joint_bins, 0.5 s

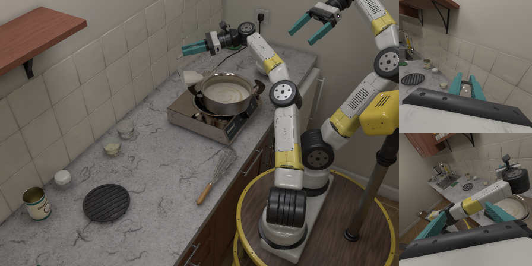R joints -23 -30 -55 82 28 110 111, 264 -351 515, 42 74 -53, 80 -58 -16, 110. L joints -72 70 -74 39 -16 75 75, 695 -226 393, 77 60 -22, 61 -79 0, 22. Camera -74 961 1205, 38 -64 -67, -86 -51 -1

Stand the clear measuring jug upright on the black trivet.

128 128 128 128 128 128 128 255 144 124 138 104 139 144 118 0
